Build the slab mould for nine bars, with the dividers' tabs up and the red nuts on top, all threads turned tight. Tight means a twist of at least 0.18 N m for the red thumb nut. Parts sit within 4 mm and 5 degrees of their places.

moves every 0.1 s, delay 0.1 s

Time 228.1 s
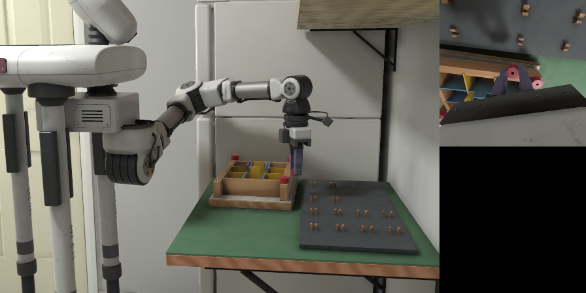C511 R548585603501600499535499406024e478539659

R453495496500450501500e468499512
R454495496499450500500e466496509
R454495496499451500500e466498508
R454495496500451501500e468500507
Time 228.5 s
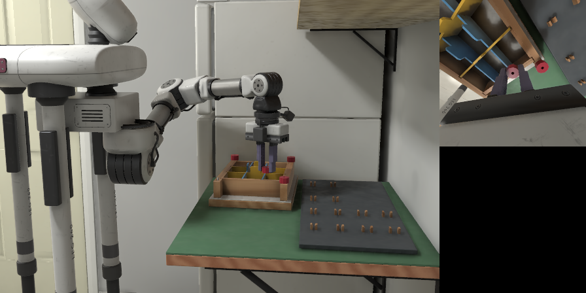C511 R531583601501600500584499446024e467538662

R453496496500452501500e465498505
R451497495499456501500e460497504
R450499495499462501500e459500503
R459506496500475501500e464499501
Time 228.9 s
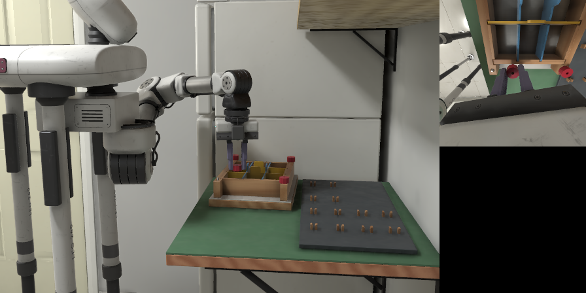C511 R508582599500600500599500517024e446537665

R472512497500489501500e474500500
R486509498
R495503500499499500500
hold
